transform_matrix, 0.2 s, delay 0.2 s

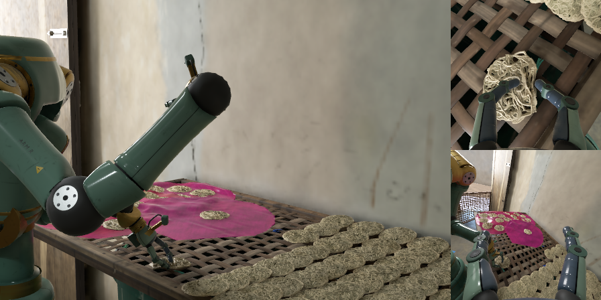R 379 -76 1169, -18 98 -7, 91 20 36, 83, tips 0 -50 96, 0 49 97. L 315 95 786, 63 0 -78, -17 -98 -14, 17, tips 0 16 96, 0 -12 96. Camera 438 -1083 1240, 0 99 -17, 100 0 2
right matrix: -0.367 0.912 -0.183 0.379 -0.003 0.196 0.981 -0.076 0.930 0.361 -0.069 1.169; gripper: 0.083; thumb: 0.000 -0.050 0.096; index: 0.000 0.049 0.097
left matrix: 0.758 -0.169 0.630 0.315 -0.219 -0.976 0.002 0.095 0.614 -0.139 -0.777 0.786; gripper: 0.017; thumb: 0.000 0.016 0.096; index: 0.000 -0.012 0.096

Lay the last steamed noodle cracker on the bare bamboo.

right matrix: -0.368 0.911 -0.183 0.379 -0.003 0.196 0.981 -0.076 0.930 0.362 -0.070 1.169
left matrix: 0.762 -0.152 0.630 0.317 -0.205 -0.979 0.012 0.103 0.614 -0.139 -0.777 0.828; gripper: 0.030; thumb: 0.000 0.020 0.096; index: 0.000 -0.020 0.096
